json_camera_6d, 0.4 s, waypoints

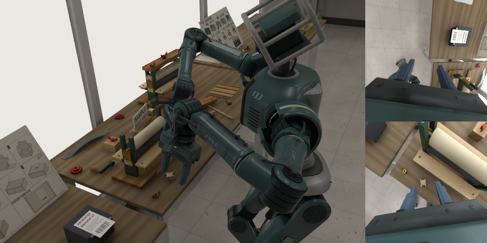R -60 60 1459, -29 85 44, -30 -52 80, 46. L -25 149 1078, -19 84 51, -75 -46 47, 58. Base. Camera 986, -5 -86 -51
{"right": {"position": [-0.060, 0.060, 1.459], "rotation": [-0.909, -0.101, -0.405, -0.298, -0.522, 0.799], "gripper": 0.046}, "left": {"position": [-0.025, 0.149, 1.078], "rotation": [-0.630, 0.293, -0.719, -0.753, -0.456, 0.474], "gripper": 0.058}, "base": [0.000, 0.000, 0.000]}

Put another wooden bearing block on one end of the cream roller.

{"right": {"position": [-0.038, 0.179, 1.510], "rotation": [-0.922, -0.225, -0.315, -0.166, -0.505, 0.847], "gripper": 0.046}, "left": {"position": [-0.025, 0.149, 1.078], "rotation": [-0.630, 0.293, -0.719, -0.753, -0.456, 0.474], "gripper": 0.058}, "base": [0.000, 0.000, 0.000]}
